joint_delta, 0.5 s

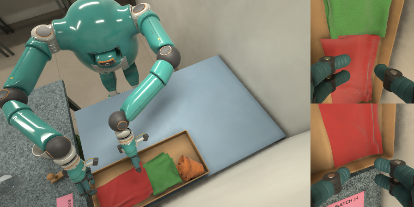R joints 104 50 -71 71 -111 62 -141, 746 -153 125, 55 9 -83, 82 13 56, 30, tips 0 -24 146, 12 23 146, -12 23 146. L joints 118 37 -90 71 -110 65 80, 712 43 127, 56 3 -83, 81 20 55, 30, tips 0 24 145, 12 -23 147, -12 -23 147. Torso joints 403. Base. Camera 804 137 833, -44 7 -89, 25 97 -5

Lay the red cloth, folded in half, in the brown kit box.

R548563520594655711497501t500500500i500501500m500500500 L545515560550688672449501t500500500i500500500m500501500 B500500500
